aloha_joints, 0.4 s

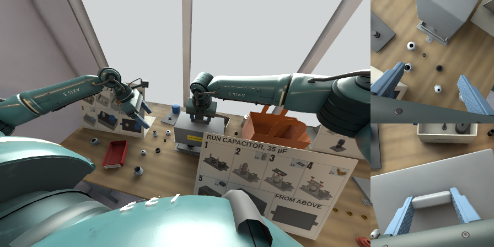R joints 100 -7 -107 70 -91 70 72, 514 113 1042, 30 4 -95, 12 -99 0, 59. L joints 50 79 -49 109 -82 74 -37, 432 334 1053, 19 -37 -91, -89 -46 0, 90. Torso joints 487. Base. Head 21 44. Camera 107 30 1419, 67 26 -70, 36 -93 0
[0.878, 1.372, -0.856, 1.901, -1.431, 1.293, -0.646, 0.82, 1.739, -0.125, -1.876, 1.225, -1.595, 1.216, 1.258, 0.54, 0.487, 0.000, 0.000, 0.000, 0.365, 0.768]

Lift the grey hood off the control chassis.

[0.877, 1.373, -0.856, 1.902, -1.431, 1.293, -0.645, 0.82, 1.821, -0.113, -1.806, 1.217, -1.531, 1.298, 1.214, 0.45, 0.487, 0.000, 0.000, 0.000, 0.365, 0.768]
